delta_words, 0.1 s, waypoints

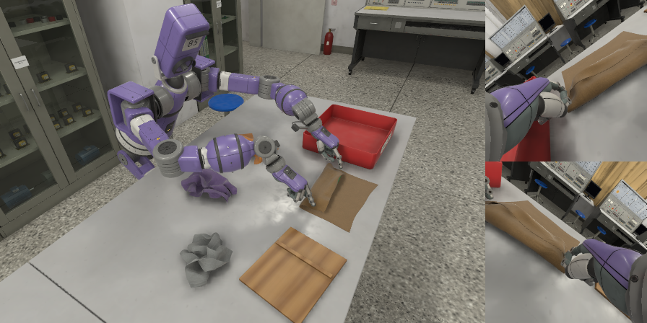R 148 721 766, 4 100 -3, 85 -5 -53, 0, tips 33 78 95, 29 106 124, 5 41 64, -10 38 59. L 298 722 986, 5 100 -3, -85 6 53, 0, tips 33 -78 94, 28 -110 121, 6 -41 64, -10 -38 58. Base. Camera 1543, -2 59 81, 100 4 0

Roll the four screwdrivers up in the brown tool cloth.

R left 1 down 4 away 1 tipnear 1 tipright 1t500500500i500504498m500500500r500500500 L right 1 down 6 away 1 tipnear 1 tipright 1t500500500i500500500m500500500r500501500 B500500500
